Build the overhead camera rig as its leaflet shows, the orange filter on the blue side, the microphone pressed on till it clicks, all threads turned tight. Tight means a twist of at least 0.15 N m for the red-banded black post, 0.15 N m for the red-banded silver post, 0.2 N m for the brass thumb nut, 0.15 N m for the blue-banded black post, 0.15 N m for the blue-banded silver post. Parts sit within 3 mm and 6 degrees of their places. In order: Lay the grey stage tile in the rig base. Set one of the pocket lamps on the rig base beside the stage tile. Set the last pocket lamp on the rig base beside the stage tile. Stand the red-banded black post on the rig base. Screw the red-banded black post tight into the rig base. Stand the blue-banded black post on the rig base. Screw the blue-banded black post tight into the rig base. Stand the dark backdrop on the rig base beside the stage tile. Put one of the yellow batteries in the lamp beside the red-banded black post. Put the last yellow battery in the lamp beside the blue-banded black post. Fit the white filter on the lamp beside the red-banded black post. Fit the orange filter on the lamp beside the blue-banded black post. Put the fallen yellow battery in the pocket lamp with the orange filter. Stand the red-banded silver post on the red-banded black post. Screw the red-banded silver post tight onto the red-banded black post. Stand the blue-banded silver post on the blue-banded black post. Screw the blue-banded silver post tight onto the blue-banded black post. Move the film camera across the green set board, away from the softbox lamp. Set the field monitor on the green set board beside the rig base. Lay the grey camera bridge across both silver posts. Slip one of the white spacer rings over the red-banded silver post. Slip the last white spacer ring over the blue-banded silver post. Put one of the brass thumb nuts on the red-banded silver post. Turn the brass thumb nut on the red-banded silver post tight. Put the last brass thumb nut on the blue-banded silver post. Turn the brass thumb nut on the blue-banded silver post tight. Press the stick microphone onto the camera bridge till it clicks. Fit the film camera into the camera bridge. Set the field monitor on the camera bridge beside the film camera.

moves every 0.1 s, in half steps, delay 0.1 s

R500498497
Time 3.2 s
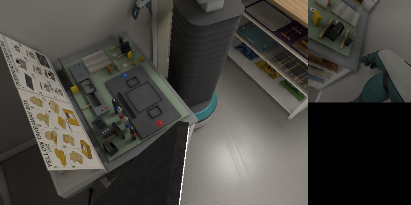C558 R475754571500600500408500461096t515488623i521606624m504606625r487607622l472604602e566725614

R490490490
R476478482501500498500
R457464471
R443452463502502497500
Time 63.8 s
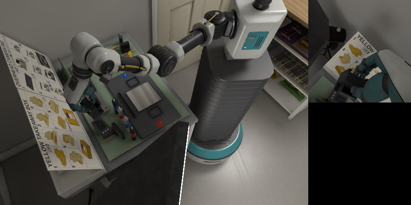C558 R438674349513598512428518433015t515530624i524560625m507561625r490543556l478542551e502668395

hold
hold
hold
R506496505
hold
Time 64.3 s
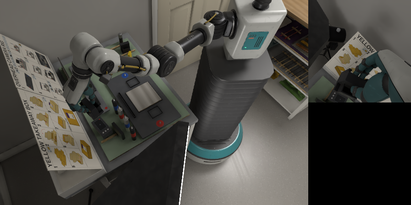C558 R438674349513598512428517433015t515530624i524560625m507561625r490543556l478542551e502668395

hold
hold
R504492505
R504478505e499480504
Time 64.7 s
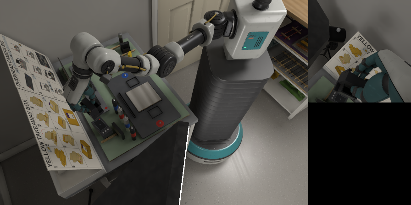C558 R438674349513598512428517433015t515530624i524560625m507561625r490543556l478542551e502669395

R504460505e499460504
R504442505e501440506
R505440504e503434502
R505440504e503432502
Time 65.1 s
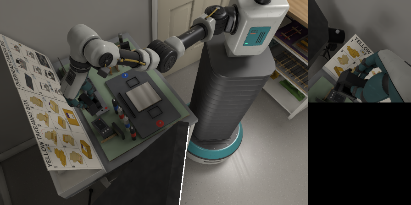C558 R438666350513599512428517433015t515530624i524560625m507561625r490543556l478542551e502662396

R504444501t505530488e503436502
R504452501e500446503
R504462501e498460503
R503476502e494478505
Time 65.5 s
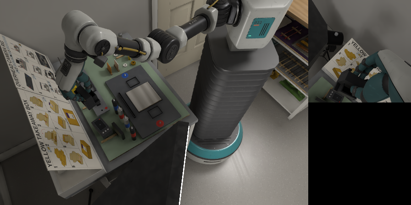C558 R438655349513598512428517433015t516530624i524560626m507561625r490543556l478542551e503649396

Re496492505
hold
hold
hold
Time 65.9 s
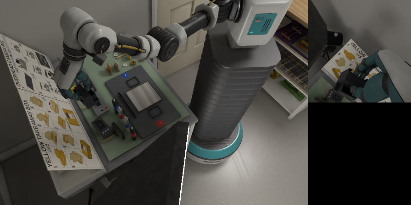C558 R438654349513598512428517433015t516530624i524560626m507561625r490543556l478542551e503648396

hold
B501501499
B505508492
B513520479
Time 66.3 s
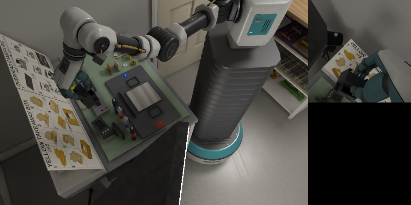C558 R438654349513598512428517433015t516530624i524560626m507561625r490543556l478542551e503647396

R510494503 B521533464
B529543453
B533549448
B535550446
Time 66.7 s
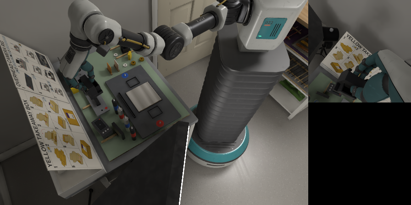C558 R441654360514599510421517441015t516530624i524560626m507561625r490543556l478542551e509648398

B532547449
B527539456
B519529468
B510515483
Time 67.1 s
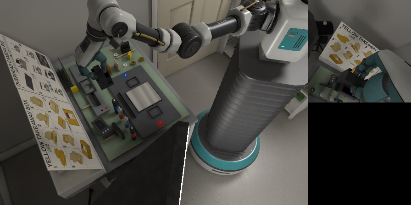C558 R449654369515598509414517452015t516530624i524560626m507561625r490543556l478542551e521647400

hold
hold
hold
hold
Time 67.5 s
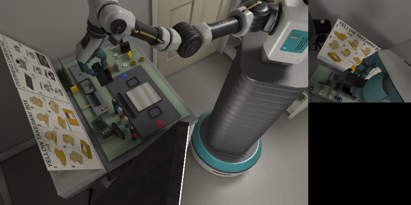C558 R447655373516598508413518454015t516530624i524560626m507561625r490543556l478542551e523647401

hold
hold
hold
hold
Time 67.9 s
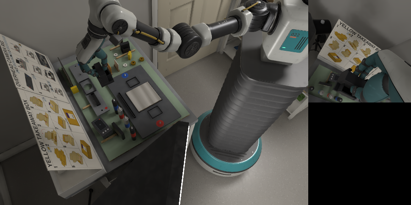C558 R449654371515598508413517454015t516530624i524560626m507561625r490543556l478542551e523648400

hold
hold
R503506502500508503500
R502518501498518506500
